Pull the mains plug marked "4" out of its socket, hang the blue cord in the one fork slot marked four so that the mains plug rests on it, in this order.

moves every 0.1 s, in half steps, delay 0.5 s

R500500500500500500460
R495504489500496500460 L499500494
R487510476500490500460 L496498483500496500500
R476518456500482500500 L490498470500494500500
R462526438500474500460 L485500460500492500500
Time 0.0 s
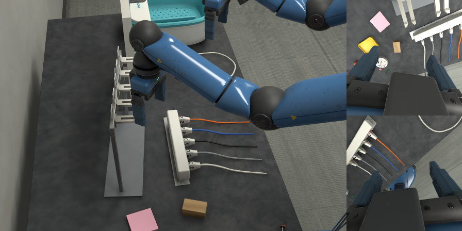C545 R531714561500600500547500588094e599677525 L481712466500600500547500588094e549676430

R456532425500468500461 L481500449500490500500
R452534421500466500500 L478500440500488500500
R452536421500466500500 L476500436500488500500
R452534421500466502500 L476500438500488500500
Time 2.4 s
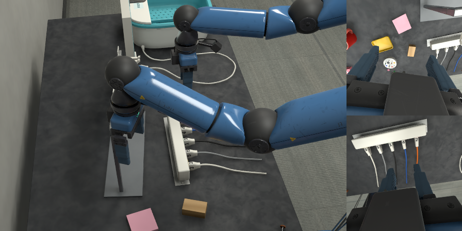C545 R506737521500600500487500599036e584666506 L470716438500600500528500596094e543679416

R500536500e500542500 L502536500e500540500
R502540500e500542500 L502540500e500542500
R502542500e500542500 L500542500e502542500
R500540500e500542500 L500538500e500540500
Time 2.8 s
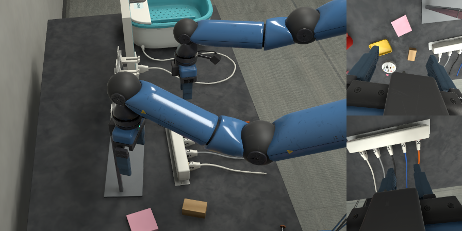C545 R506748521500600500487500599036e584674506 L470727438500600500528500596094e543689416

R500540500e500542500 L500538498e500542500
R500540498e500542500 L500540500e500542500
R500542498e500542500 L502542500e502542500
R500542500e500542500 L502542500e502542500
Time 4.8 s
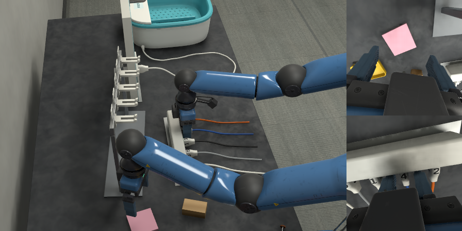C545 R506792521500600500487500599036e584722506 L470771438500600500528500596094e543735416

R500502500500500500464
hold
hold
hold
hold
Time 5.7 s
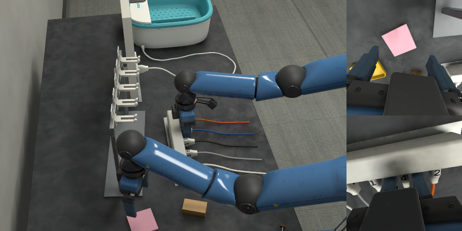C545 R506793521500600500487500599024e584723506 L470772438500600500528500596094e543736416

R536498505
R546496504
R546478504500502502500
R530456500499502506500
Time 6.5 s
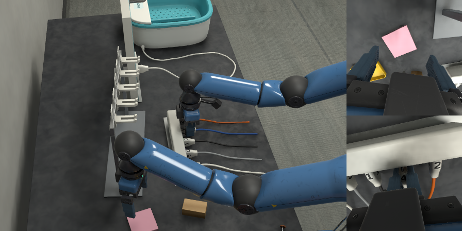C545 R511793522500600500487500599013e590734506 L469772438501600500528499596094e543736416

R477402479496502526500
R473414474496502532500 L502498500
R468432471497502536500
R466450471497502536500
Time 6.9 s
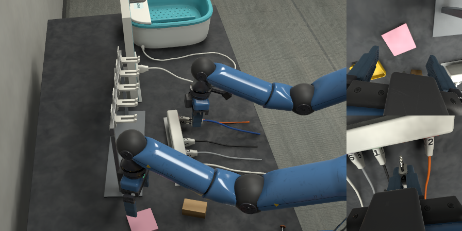C545 R514778521491600499488500599013e595740505 L470772438500600500528500596094e543736416

R466458471497502536500
R468460471497502536500
R470462472497502538500
R470460472497502538500
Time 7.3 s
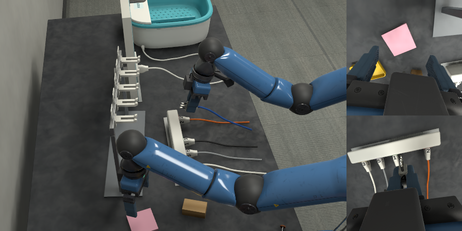C545 R508756516472596497490500599013e594739504 L470772438500600500528500596094e543736416

R468460471497502538500
R468460471497502538500
R470458472497502538500
R472458472497504536500
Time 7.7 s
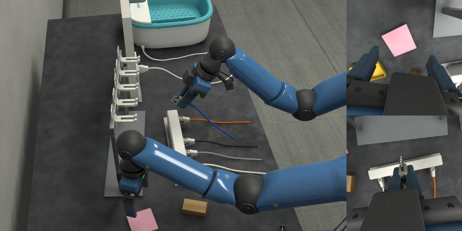C545 R500746509447584497492499600013e596743501 L470772438500600500528500596094e543736416

R472456472497504536500
R472458472497502538500
R472456470497502538500
R474456472497502538500
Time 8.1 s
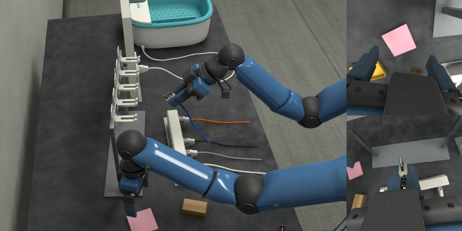C545 R493737503424565496494498600013e601748498 L470772438500600500528500596094e543736416

R475460474497502536500
R477462477497502534500
R483468479498502526500
R490478484500502518500
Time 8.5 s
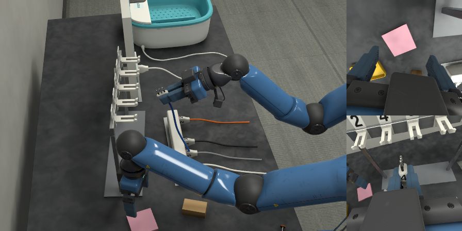C545 R486728497409542497497499600013e604751495 L470772438500600500528500596094e543736416

R495488493
hold
hold
hold
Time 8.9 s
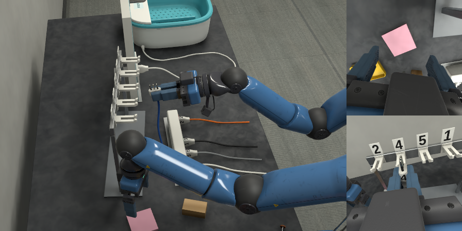C545 R480719491401515499499500600013e606753491 L470772438500600500528500596094e543736416

R484500500500500502500
R466500497
R458500498
R456502498
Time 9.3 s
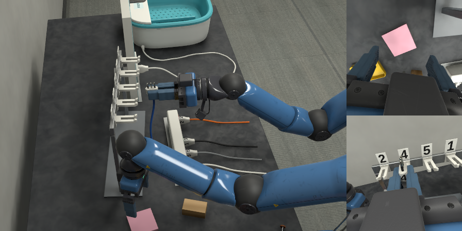C545 R478716489400507499499500600013e606753490 L470772438500600500528500596094e543736416

R462500499
R470498498
R476498499
R476500499
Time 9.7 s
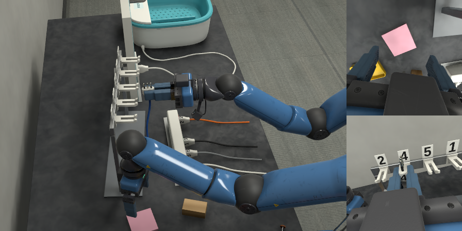C545 R475716489400506499499500600013e603751490 L470772438500600500528500596094e543736416

R480504499
R484508500
R490510501
R496510499
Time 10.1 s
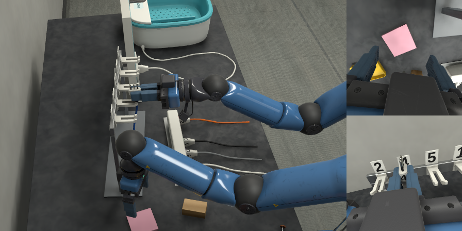C545 R466716489400507499499500600013e598745490 L470772438500600500528500596094e543736416

R500506500
hold
hold
R500500500500500500540
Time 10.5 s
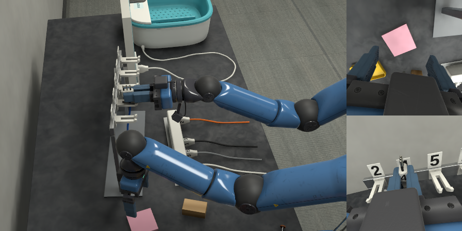C545 R461718489400507499499500600013e595742490 L470772438500600500528500596094e543736416

R500500500500500500540
R500500500500500500540
R500500500500500500540
R502500500500500500527
hold
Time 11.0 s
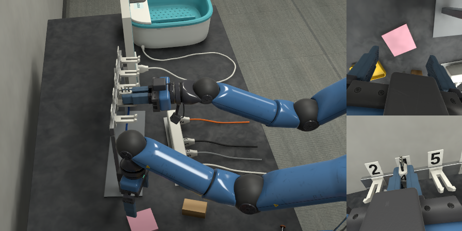C545 R460719489400507499499500600013e594742490 L470772438500600500528500596094e543736416

hold
R500498500
R510498499
R528496500
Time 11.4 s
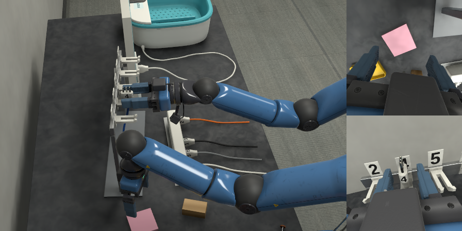C545 R460719489400507499499500600055e594742490 L470772438500600500528500596094e543736416

R550494501
R572492502
R587490502
R587490502
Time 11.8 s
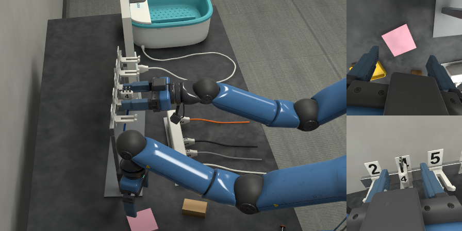C545 R461719489400507499499500600060e595742490 L470772438500600500528500596094e543736416

R572492502
R550494501
R528496502
hold
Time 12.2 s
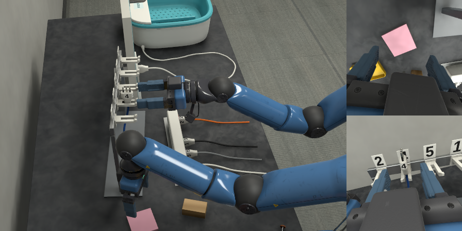C545 R473718489400507499499500600060e602749490 L470772438500600500528500596094e543736416

hold
hold
hold
hold
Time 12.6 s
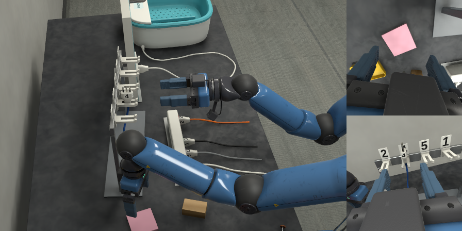C545 R488717489400507499499500600060e612758490 L470772438500600500528500596094e543736416

hold
hold
hold
hold
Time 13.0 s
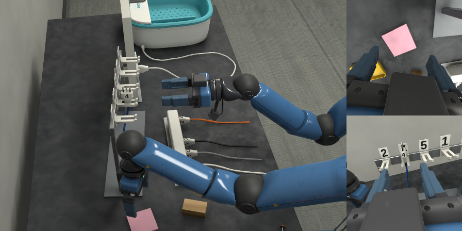C545 R488717489400507499499500600060e612758490 L470772438500600500528500596094e543736416

hold
hold
hold
hold
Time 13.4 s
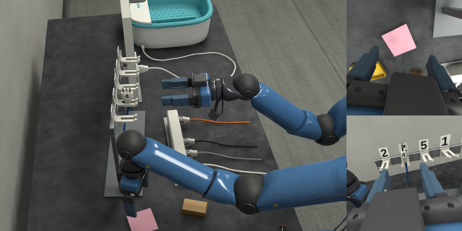C545 R488716489400507499499500600060e612758490 L470772438500600500528500596094e543736416

hold
hold
hold
hold
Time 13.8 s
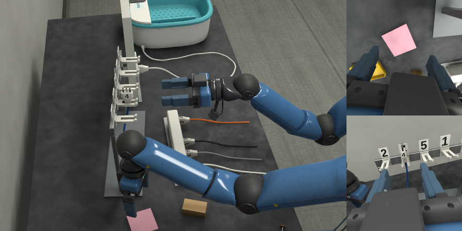C545 R488716489400507499499500600060e612758490 L470772438500600500528500596094e543736416

done
